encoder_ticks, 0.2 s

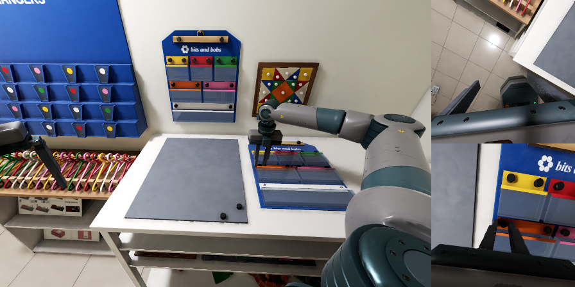R joints 91 79 -94 99 -90 87 57, 513 -572 830, 0 0 -100, -60 -80 0, 29. L joints 108 33 -90 96 106 -98 64, 608 155 1018, 0 0 -100, 0 -100 0, 128. Torso joints 595. Base. Head -35 33. Camera 128 -53 1341, 69 -48 -55, -57 -82 0
3086,2949,975,3176,1019,3035,2697,29,3272,2419,1023,3137,3250,936,2780,128,595,0,0,2048,1650,2423

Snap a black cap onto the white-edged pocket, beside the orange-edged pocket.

3109,2955,995,3217,1031,3076,2732,29,3272,2419,1023,3138,3250,936,2780,128,595,0,0,2048,1651,2424
